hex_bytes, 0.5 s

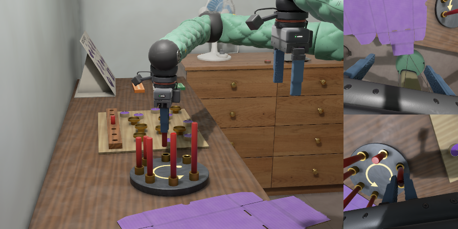R -21 421 1305, 0 100 0, 11 0 99, 14. L 246 224 999, 0 100 0, -8 0 100, 110. Base. Camera 548, 0 28 96, 100 0 0

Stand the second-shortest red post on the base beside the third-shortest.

7E37E38AF800800800EE980080B7FD800800800000800800800
